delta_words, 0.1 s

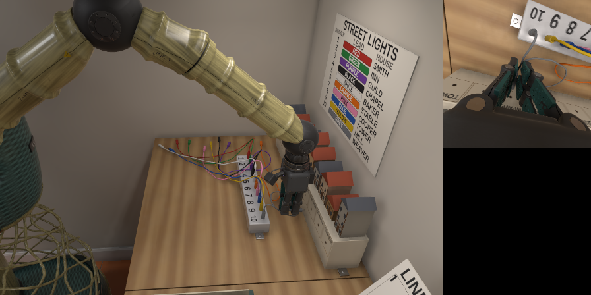R 198 630 649, 2 100 1, -7 -1 100, 10. Base. Camera 718, 1 55 83, 100 -1 0

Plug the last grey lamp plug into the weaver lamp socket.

R right 5 down 2 away 2 tipaway 0 close 9
